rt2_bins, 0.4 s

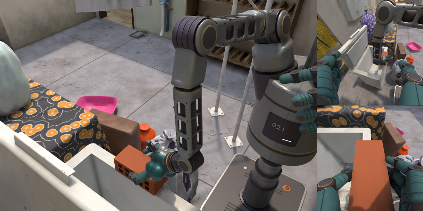R 578 -471 9, -3 -72 -69, -100 3 2, 93, tips 0 -63 231, 37 65 235, 0 58 234, -37 64 234. L 496 15 600, 42 -78 -45, -91 -36 -22, 202, tips 0 120 232, 37 -117 234, 0 -117 234, -37 -117 234. Camera 1149 47 1010, -62 -46 -63, -59 81 0

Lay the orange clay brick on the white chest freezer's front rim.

0 129 128 125 128 128 128 156 128 128 128 128 128 128 128 128 128 128 128 128 128 128 128 128 128 128 0 128 128 128 128 128 128 128 128 128 128 128 128
